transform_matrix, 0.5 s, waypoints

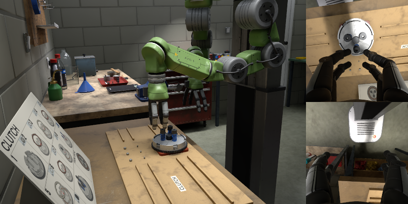R 149 -121 56, 0 0 -100, 0 100 0, 126, tips 18 -74 147, 18 74 147, -18 74 147, -18 -74 147. L 477 178 114, 0 0 -100, 23 97 0, 29, tips 19 23 147, 18 -22 147, -18 -22 147, -18 22 147. Base. Camera 819 993 430, -36 -90 -26, -92 38 -4
right matrix: -1.000 0.000 -0.002 0.149 0.000 1.000 0.000 -0.121 0.002 0.000 -1.000 0.056; gripper: 0.126; thumb: 0.018 -0.074 0.147; index: 0.018 0.074 0.147; middle: -0.018 0.074 0.147; ring: -0.018 -0.074 0.147
left matrix: -0.973 0.232 0.001 0.477 0.232 0.973 0.004 0.178 0.000 0.004 -1.000 0.114; gripper: 0.029; thumb: 0.019 0.023 0.147; index: 0.018 -0.022 0.147; middle: -0.018 -0.022 0.147; ring: -0.018 0.022 0.147
base: 0.000 0.000 0.000

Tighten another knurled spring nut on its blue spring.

right matrix: -1.000 0.001 -0.001 0.149 0.001 1.000 0.000 -0.121 0.001 0.000 -1.000 0.056
left matrix: -0.775 -0.632 -0.003 0.462 -0.632 0.775 -0.003 0.201 0.004 -0.001 -1.000 0.125; ring: -0.018 0.023 0.147
